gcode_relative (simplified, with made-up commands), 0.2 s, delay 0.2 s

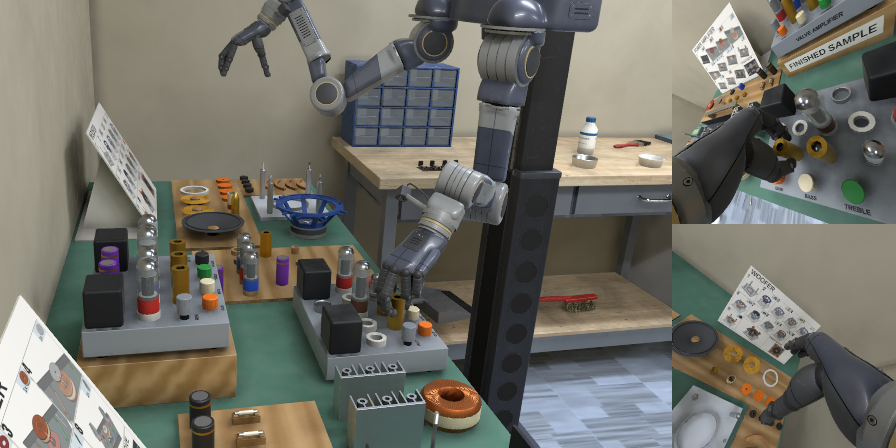R 540 -376 375, 0 0 -100, 100 0 0, 96, tips 15 -12 123, 21 106 124, 4 106 125, -13 107 122, -28 104 102. L 378 482 86, 2 1 -100, -87 -50 -2, 26, tips 15 -27 125, 24 -68 125, 7 -68 125, -10 -43 56, -22 -41 51. Base. Camera 774 1480 595, -25 -91 -33, -97 25 6

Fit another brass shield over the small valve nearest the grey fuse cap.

T1 G91 G1 X0.0 Y-0.3 Z-0.1
T2 G91 G1 X1.9 Y1.2 Z10.2 A-0.2 B1.3 C0.0 S35.3
T2 M100 (ring) 0.1 0.5 4.0
T2 M100 (little) 0.4 1.2 3.4
